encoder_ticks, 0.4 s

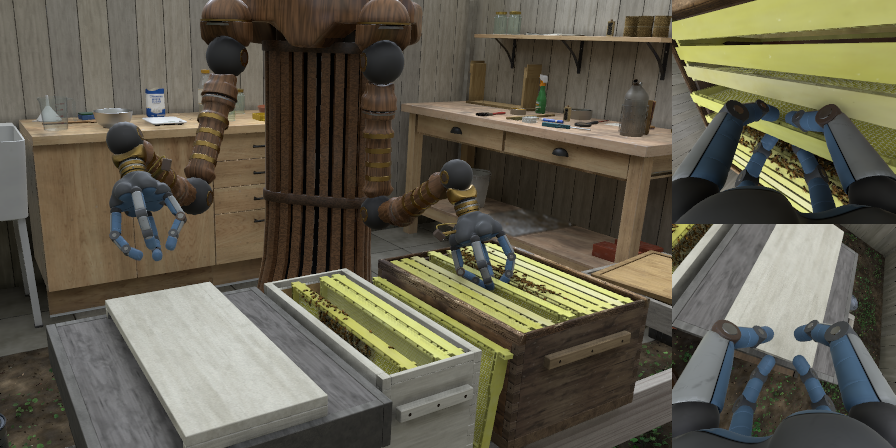R joints 4 26 -5 102 31 -92 77, 804 -101 870, 49 49 -72, 50 -84 -24, 48, tips 0 -34 179, 34 0 179, 0 34 179, -34 0 178. L joints 34 -5 8 128 -2 -92 47, 451 604 740, 35 39 -85, 7 -92 -39, 23, tips 0 16 176, 25 2 177, -2 -26 177, -14 0 177. Torso joints 263. Camera 1973 600 1319, -93 -24 -28, -25 97 2
2095,2339,1987,3211,2403,1004,2926,48,0,-34,179,34,0,179,0,34,179,-34,0,178,2438,1990,2143,3507,2023,1004,2581,23,0,16,176,25,2,177,-2,-26,177,-14,0,177,263

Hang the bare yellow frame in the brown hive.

2095,2339,1987,3210,2402,1006,2926,48,0,-34,179,34,-1,178,0,34,179,-34,0,178,2437,1982,2143,3498,2023,1020,2583,8,0,14,175,9,-8,168,8,-11,168,-9,2,173,263
